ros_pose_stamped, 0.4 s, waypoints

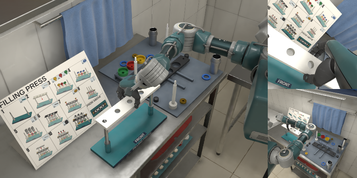R 522 69 200, -1 -3 -100, 93 -36 0, 52, tips 15 14 124, 24 80 125, 5 80 125, -10 42 56, -22 42 51. Base. Camera 191 829 1036, 28 -68 -68, -93 -37 -1
pose: {position: {x: 0.5222, y: 0.0693, z: 0.1998}, orientation: {x: 0.826, y: 0.564, z: -0.011, w: 0.009}}
gripper: {position: 0.0515}
thumb: {thumb_x: 0.0149, thumb_y: 0.0137, thumb_z: 0.1244}
index: {index_x: 0.0242, index_y: 0.0799, index_z: 0.1252}
middle: {middle_x: 0.0054, middle_y: 0.0804, middle_z: 0.1253}
ring: {ring_x: -0.0098, ring_y: 0.0425, ring_z: 0.0559}
little: {little_x: -0.0221, little_y: 0.0422, little_z: 0.0510}
base: {forward: 0.0000, left: 0.0000, turn_left: 0.000}

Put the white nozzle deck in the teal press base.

pose: {position: {x: 0.5228, y: 0.0689, z: 0.1923}, orientation: {x: 0.826, y: 0.564, z: -0.010, w: 0.008}}
gripper: {position: 0.0371}
thumb: {thumb_x: 0.0189, thumb_y: 0.0545, thumb_z: 0.1115}
index: {index_x: 0.0216, index_y: 0.0586, index_z: 0.1205}
middle: {middle_x: 0.0046, middle_y: 0.0603, middle_z: 0.1200}
ring: {ring_x: -0.0100, ring_y: 0.0418, ring_z: 0.0561}
little: {little_x: -0.0218, little_y: 0.0422, little_z: 0.0510}
